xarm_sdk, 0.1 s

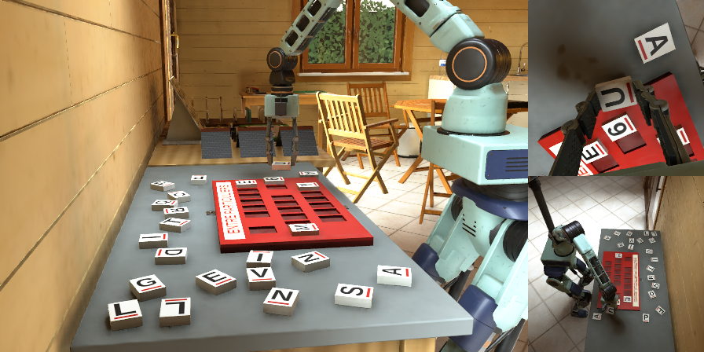R 394 -394 61, 0 0 -100, -97 24 0, 53. Base. Camera 624 1071 359, -12 -97 -23, -99 12 0
arm.set_servo_cartesian([394.3, -393.7, 60.5, -179.9, 0.2, -103.7])
arm.set_gripper_position(325)
base.move(0.0, 0.0, 0.0)

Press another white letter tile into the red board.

arm.set_servo_cartesian([388.1, -338.0, 65.5, -179.9, 0.2, -101.7])
arm.set_gripper_position(270)
